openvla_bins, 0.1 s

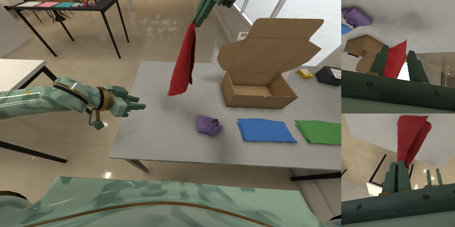R 84 -287 352, -37 32 87, 35 92 -19, 3. L -124 -41 445, 53 0 85, -66 -63 42, 36. Base. Head 3 56. Camera 577, 0 -56 -83

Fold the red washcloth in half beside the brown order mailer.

127 129 128 129 126 125 0 127 129 128 127 127 128 83 128 128 128 128 128
